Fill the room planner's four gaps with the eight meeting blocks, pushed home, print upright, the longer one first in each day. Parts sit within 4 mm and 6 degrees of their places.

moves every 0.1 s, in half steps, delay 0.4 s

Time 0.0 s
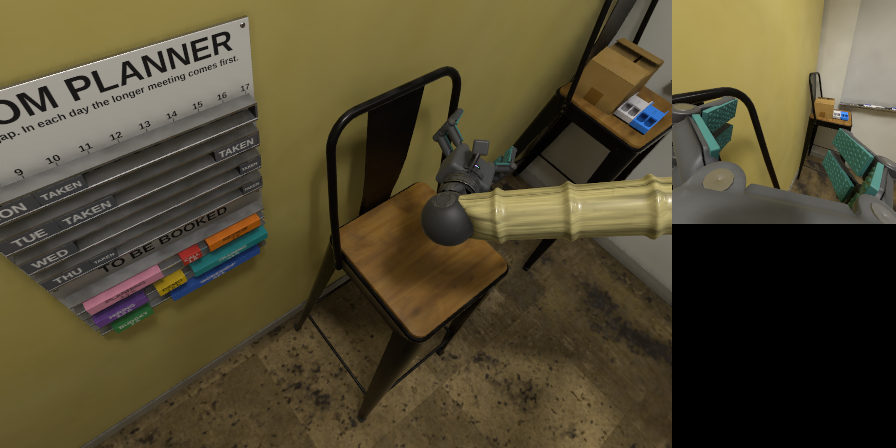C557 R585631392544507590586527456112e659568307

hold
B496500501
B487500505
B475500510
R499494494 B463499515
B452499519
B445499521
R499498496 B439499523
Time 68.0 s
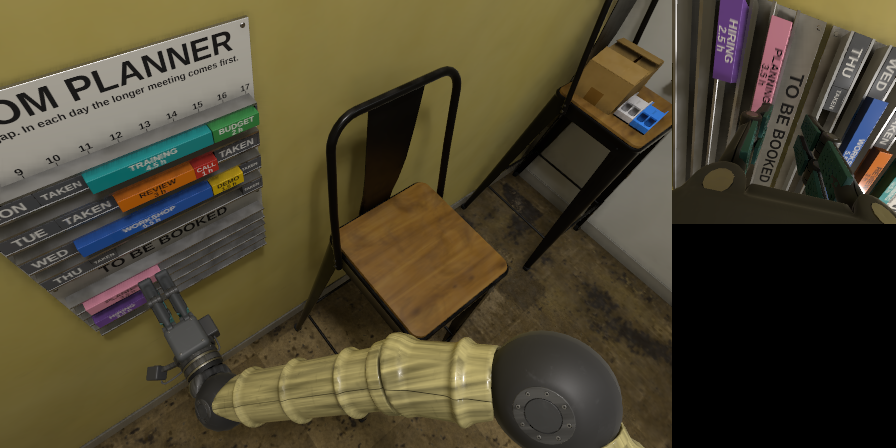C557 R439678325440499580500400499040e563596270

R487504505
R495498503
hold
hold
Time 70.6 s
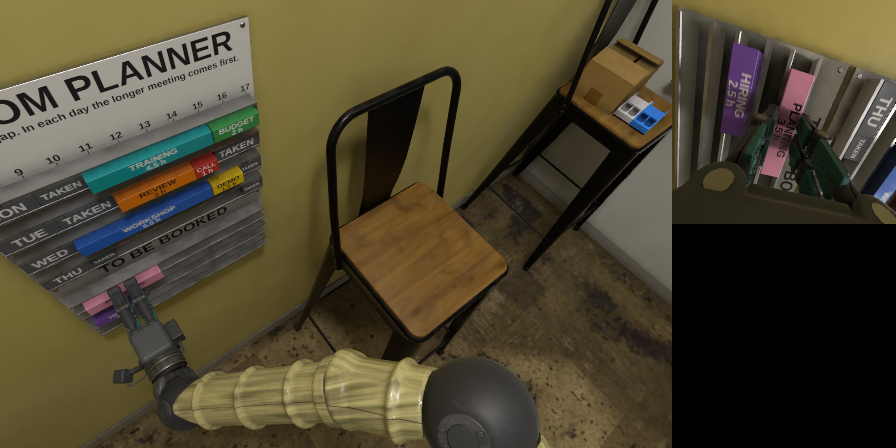C557 R424686326439500580500400500025e549607266

R531494467
R537484474
R544464495
R551444516
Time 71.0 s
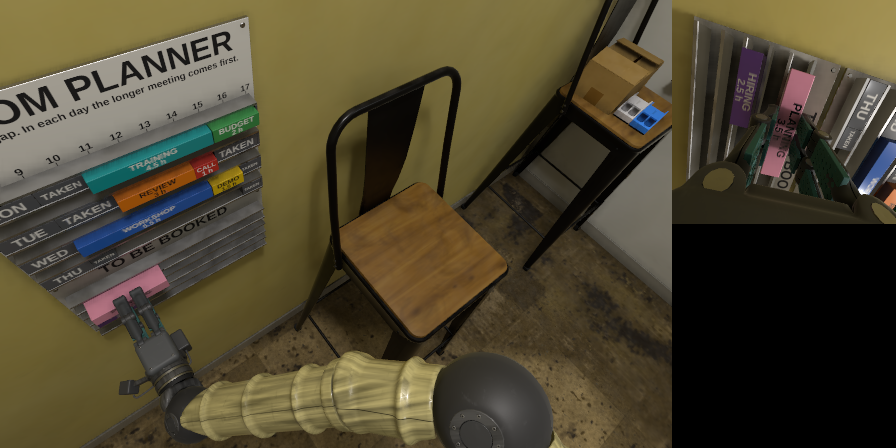C557 R428686321439500580500400500025e552605267

R554430532
R554424540
R550424543
R544432542
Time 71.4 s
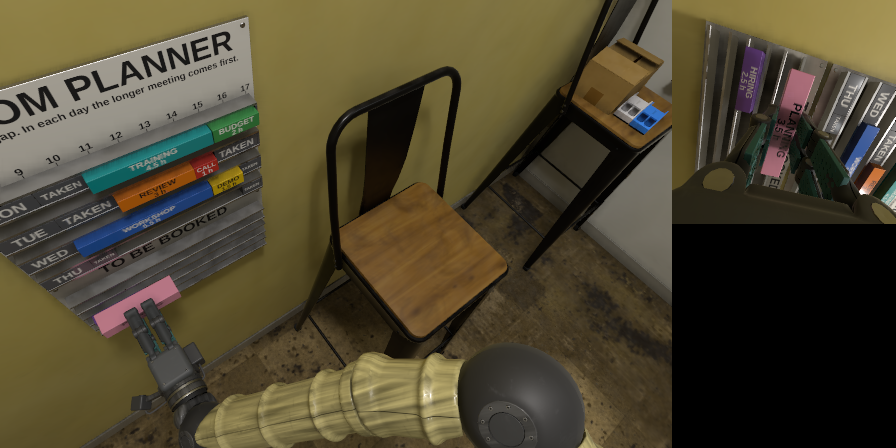C557 R436682316439500580500400500025e558598268

R528448538502500501500e534462495
R509466537e514480497
R492482533
R483494529
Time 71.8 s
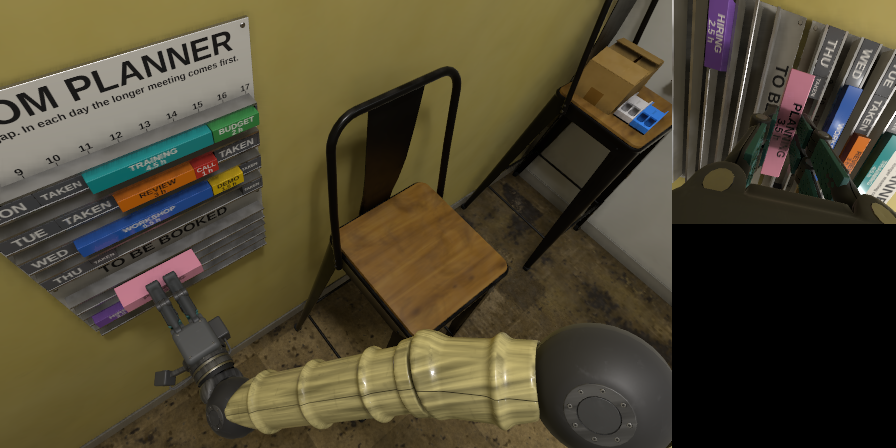C557 R447666323439500580500400500025e571585269

R485500520
R490498511
R497498503
hold
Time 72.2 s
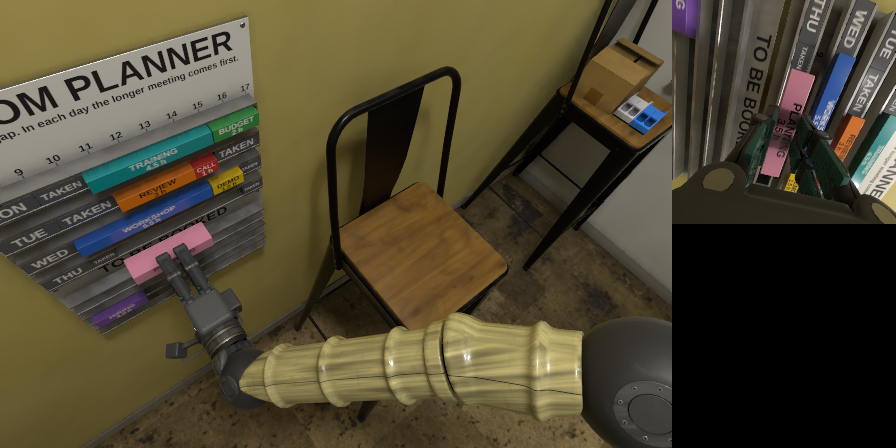C557 R450658331439499579500400499025e576581269

hold
hold
hold
R498498500
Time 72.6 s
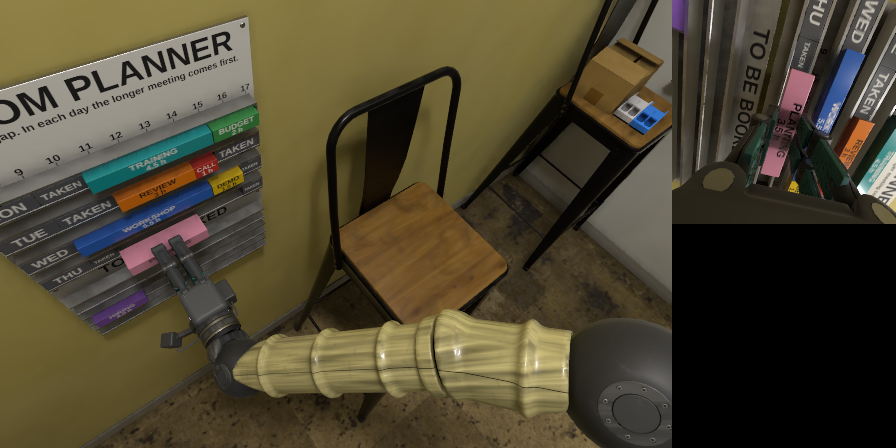C557 R448658335439499580500400499025e574582269

R495500503
R491500504
R491500506
R491498506
R493500506
R494500508
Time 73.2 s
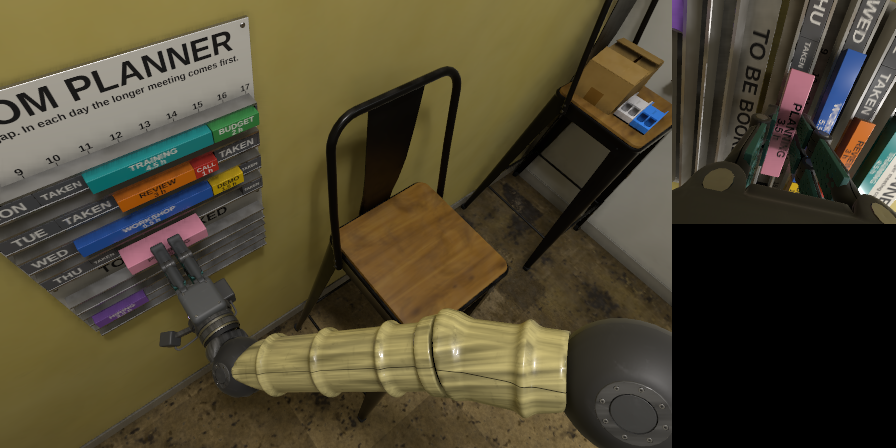C557 R447658335439499580500400499025e574583269

R492500508
R492500508
R493500506
R493500506
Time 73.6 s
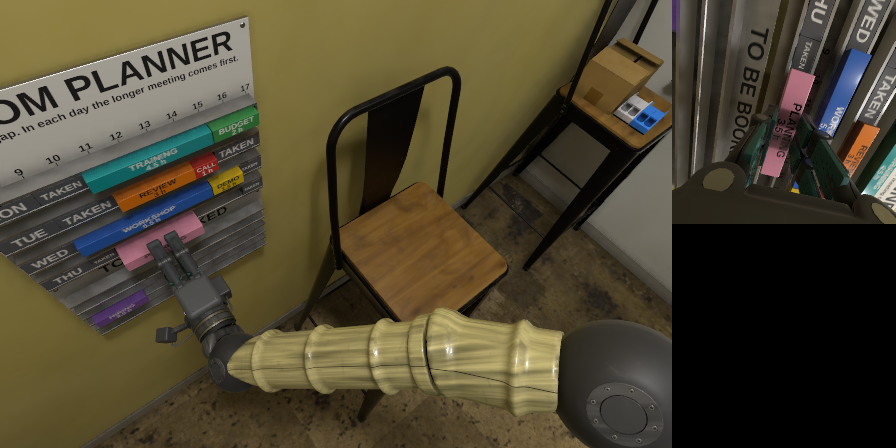C557 R446658337439499580500400499025e572584269

R492500508
R492500508
R494500508
R496500507
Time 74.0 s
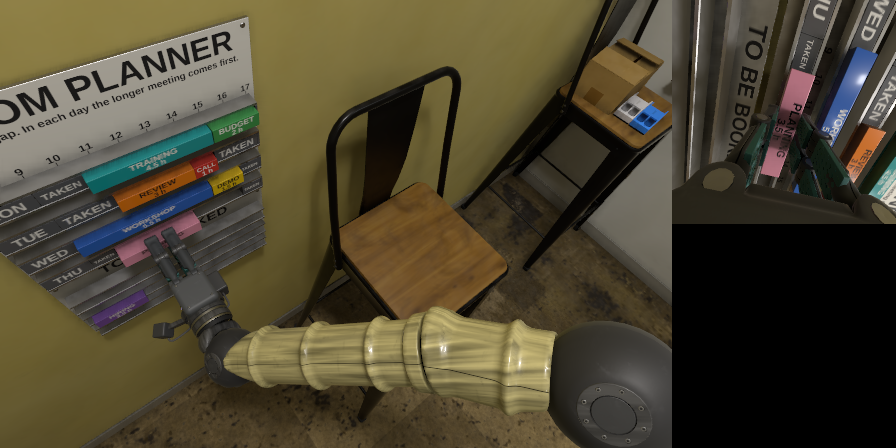C557 R444658338439499580500400499025e571585269

R495500505
R497500503
hold
hold
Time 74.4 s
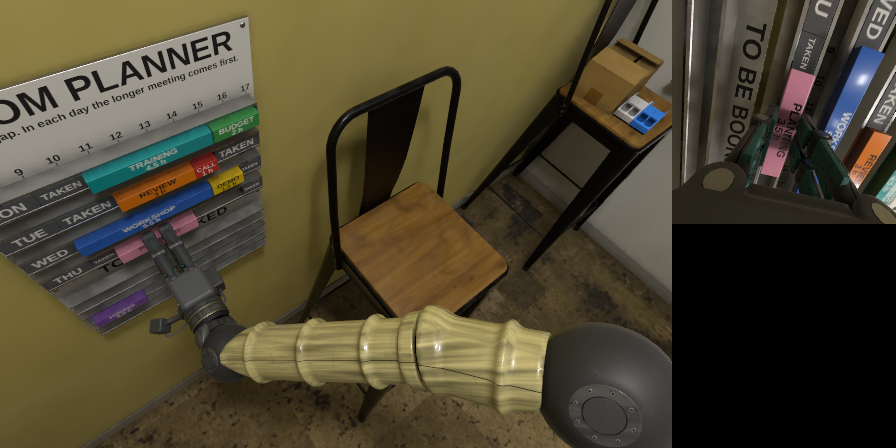C557 R443658340439499579500400499025e570586269

R499500502500500500515
hold
hold
hold
hold
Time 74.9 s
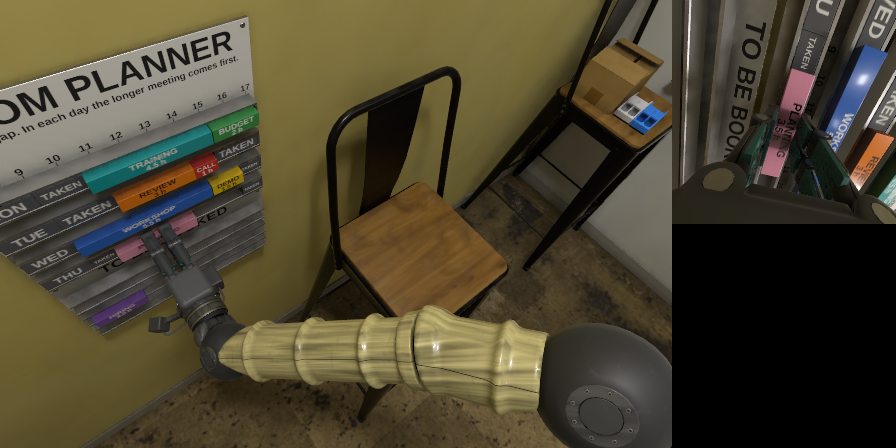C557 R442658341439499580500400499025e569586269

hold
R509500487
R516500475
R522506464
R517520452
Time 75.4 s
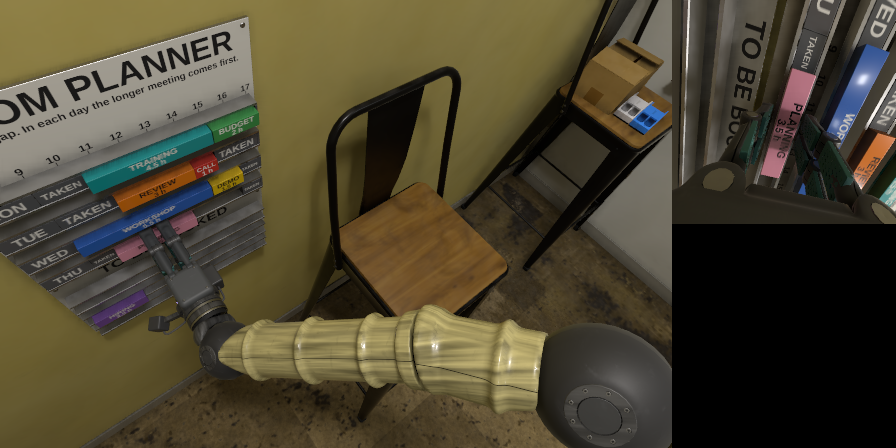C557 R442658341439499580500400499040e569586269

R493548450
R469572452500500498500
R454586458
R451588461
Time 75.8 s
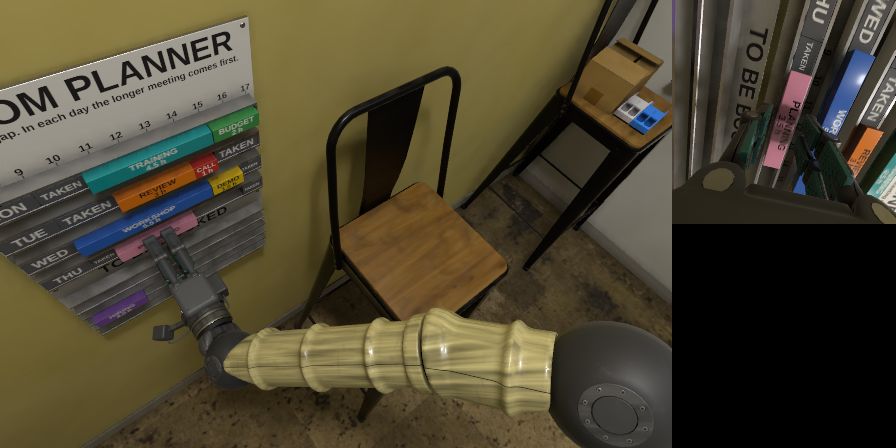C557 R446659335439499580500400499040e572584269

R450588459
R450588459
R451584463
R453576471
